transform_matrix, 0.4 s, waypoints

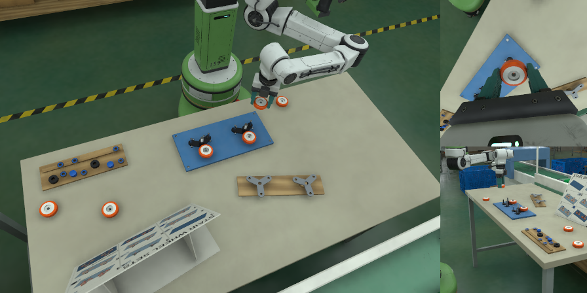R 622 -109 152, 0 1 -100, 60 80 1, 54. Base. Camera 1233 -616 1041, -46 27 -85, 38 92 8
matrix: -0.798 0.602 -0.004 0.622 0.602 0.798 0.010 -0.109 0.009 0.005 -1.000 0.152; gripper: 0.054
base: 0.000 0.000 0.000

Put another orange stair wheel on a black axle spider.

matrix: -0.798 0.603 -0.002 0.628 0.603 0.798 0.000 -0.135 0.002 -0.001 -1.000 0.119; gripper: 0.044
